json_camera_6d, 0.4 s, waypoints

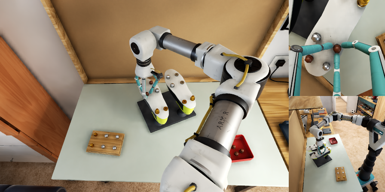R 12 -15 861, 7 61 79, -93 32 -17, 25, tips 0 -18 199, 17 9 200, -17 10 200. Camera 852, -7 -61 -79
{"arm": {"position": [0.012, -0.015, 0.861], "rotation": [0.356, 0.724, -0.591, -0.932, 0.321, -0.168], "gripper": 0.025, "thumb": [0.000, -0.018, 0.199], "index": [0.017, 0.009, 0.200], "middle": [-0.017, 0.010, 0.200]}}

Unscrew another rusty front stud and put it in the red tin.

{"arm": {"position": [0.011, -0.014, 0.861], "rotation": [0.356, 0.724, -0.591, -0.932, 0.321, -0.168], "gripper": 0.000, "thumb": [0.000, -0.010, 0.200], "index": [0.011, 0.006, 0.200], "middle": [-0.011, 0.006, 0.200]}}
